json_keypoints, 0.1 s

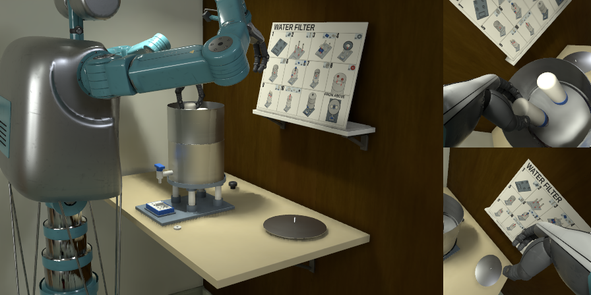R 491 -240 497, -1 0 -100, 99 17 -1, 47, tips 15 16 125, 24 77 125, 6 78 125. L 458 62 352, 0 0 -100, -99 15 0, 36, tips 15 -21 124, 24 -72 126, 7 -72 126. Base. Camera -395 -1467 618, 53 82 -23, 84 -54 1
{"right": {"points": [491.3, -239.9, 616.6, 457.7, -245.9, 496.9, 523.3, -234.5, 496.4], "thumb": [14.7, 16.1, 124.8], "index": [24.3, 77.4, 125.4], "middle": [5.9, 78.0, 125.2]}, "left": {"points": [457.9, 62.3, 472.1, 430.6, 66.6, 352.0, 486.1, 58.2, 352.2], "thumb": [15.4, -21.0, 124.2], "index": [23.8, -72.2, 125.6], "middle": [6.5, -72.1, 125.6]}, "base": [0.0, 0.0, 0.000]}

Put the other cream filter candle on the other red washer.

{"right": {"points": [491.1, -240.0, 616.7, 457.5, -246.0, 496.9, 523.2, -234.5, 496.5], "thumb": [14.8, 16.1, 124.8], "index": [24.3, 77.3, 125.5], "middle": [5.7, 78.2, 125.2]}, "left": {"points": [457.9, 62.3, 467.9, 438.1, 65.5, 347.8, 478.8, 59.4, 348.0], "thumb": [16.4, -36.2, 121.0], "index": [22.7, -64.2, 124.1], "middle": [6.3, -64.4, 123.2]}, "base": [0.1, 0.0, 0.000]}
